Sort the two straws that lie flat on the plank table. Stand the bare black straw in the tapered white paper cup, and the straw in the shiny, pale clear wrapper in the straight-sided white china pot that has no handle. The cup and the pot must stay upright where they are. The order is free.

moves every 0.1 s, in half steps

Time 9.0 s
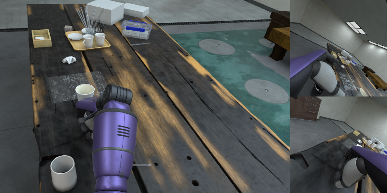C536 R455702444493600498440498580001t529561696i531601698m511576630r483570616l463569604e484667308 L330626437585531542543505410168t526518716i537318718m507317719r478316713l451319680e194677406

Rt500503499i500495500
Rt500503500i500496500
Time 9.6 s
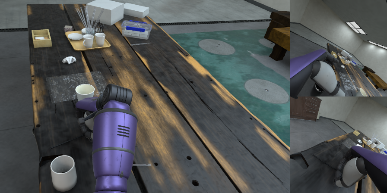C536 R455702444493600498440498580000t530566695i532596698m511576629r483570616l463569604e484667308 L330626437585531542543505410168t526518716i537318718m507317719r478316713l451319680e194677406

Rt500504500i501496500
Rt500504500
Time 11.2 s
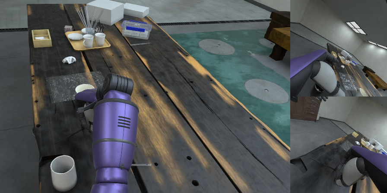C536 R455691444493600498440498580000t529570696i532592698m512577611r483572599l462573590e484661310 L330626437585531542543505410168t526518716i537318718m507317719r478316713l451319680e194677406

R494464518510496492500r499503498
R492430532518494486500
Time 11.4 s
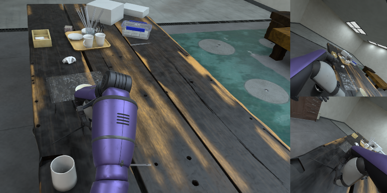C536 R455688446495600501439497579000t529570696i532592698m511578610r483573599l462574589e485659311 L330626437585531542543505410168t526518716i537318718m507317719r478316713l451319680e194677406

R488404544526490482500
R488392552528488478500
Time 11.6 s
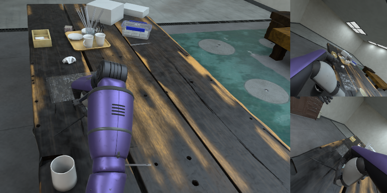C536 R455676453503599512435493575000t529570696i532592698m511578610r482575598l461574589e483654313 L330626437585531542543505410168t526518716i537318718m507317719r478316713l451319680e194677406

R488392554530488476500
R488392556532488476500
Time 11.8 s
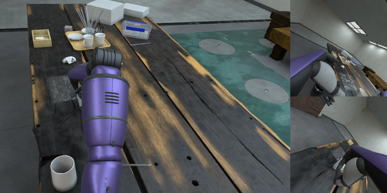C536 R454665460511597521431492571000t529570696i532592698m511578610r482575598l461574589e481648316 L330626437585531542543505410168t526518716i537318718m507317719r478316713l451319680e194677406

R488394556532488478500e470452530
R490398560534488476500
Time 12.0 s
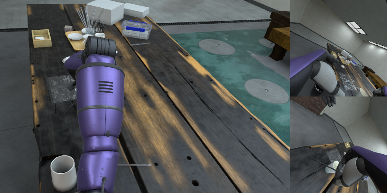C536 R454653467518593532426491567000t529570696i532592698m511578610r482575598l461574589e479642319 L330626437585531542543505410168t526518716i537318718m507317719r478316713l451319680e194677406

R490404566536488474500
R488418574540486472500
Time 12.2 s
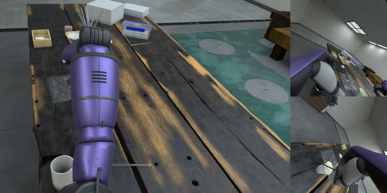C536 R453643476525587544422491562000t529570696i532592698m511578610r482575598l461574589e476637321 L330626437585531542543505410168t526518716i537318718m507317719r478316713l451319680e194677406

R488432582542484470500
R489450588544484470500
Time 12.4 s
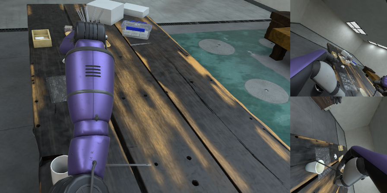C536 R453637483529580553419491558000t529570696i532592698m511578610r482575598l461574589e473635324 L330626437585531542543505410168t526518716i537318718m507317719r478316713l451319680e194677406

R489462592546484470500
R490476584542486472500
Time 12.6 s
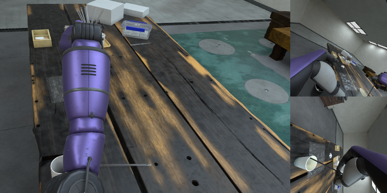C536 R452632495533568565414493551000t529570696i532592698m511578610r482575598l461574589e469635327 L330626437585531542543505410168t526518716i537318718m507317719r478316713l451319680e194677406

R492488568536488478500
R496494544528492484500
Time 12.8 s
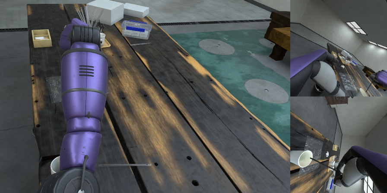C536 R451630505536555575411495546000t529570696i532592698m511578610r482575598l461574589e466637329 L330626437585531542543505410168t526518716i537318718m507317719r478316713l451319680e194677406

R498498516
hold
